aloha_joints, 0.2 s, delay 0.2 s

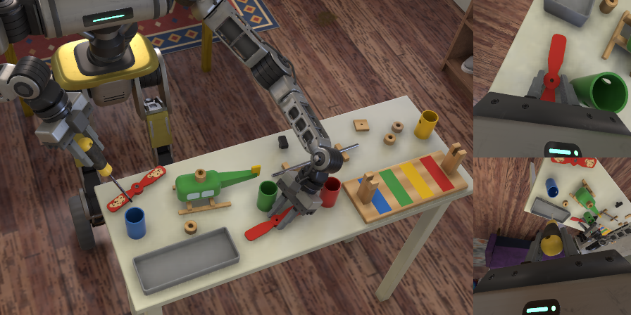R joints 95 47 -69 108 -83 85 -163, 457 -124 329, 27 37 -89, -72 69 6, 33. L joints 48 34 -33 47 -97 81 -84, 561 285 16, 13 -58 -80, -98 -22 0, 31. Torso joints 403. Base. Camera 1232 -174 1308, -55 27 -79, 36 93 7
[0.836, 0.590, -0.580, 0.822, -1.701, 1.408, -1.474, 0.28, 1.657, 0.825, -1.204, 1.882, -1.452, 1.492, -2.838, 0.30, 0.403, 0.000, 0.000, 0.000]

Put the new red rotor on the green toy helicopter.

[0.842, 0.612, -0.579, 0.874, -1.695, 1.431, -1.431, 0.00, 1.657, 0.826, -1.203, 1.883, -1.452, 1.491, -2.838, 0.21, 0.403, 0.000, 0.000, 0.000]
